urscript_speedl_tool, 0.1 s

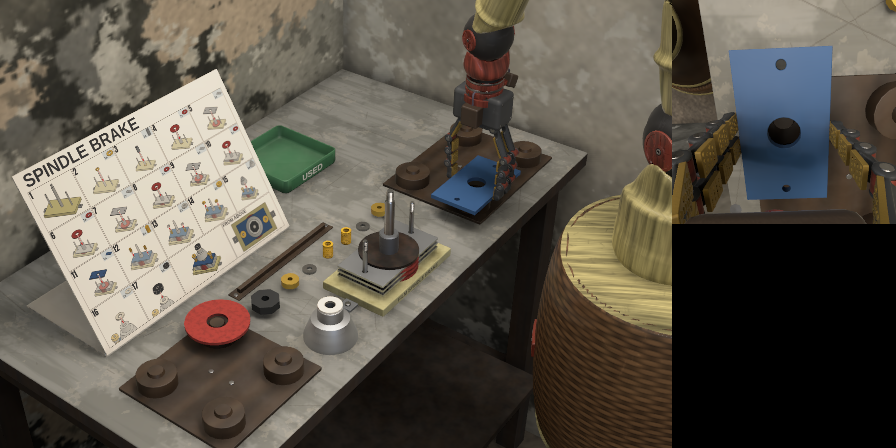R 243 1015 1547, 0 100 0, -80 0 60, 89. Base. Camera 1072, 0 58 81, 100 1 0

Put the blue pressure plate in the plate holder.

speedl(in_tool([0.016, -0.002, 0.017, 0.00, 0.00, 0.00]), a=5)
rq_move(102)
set_base([0.000, 0.000, 0.00])
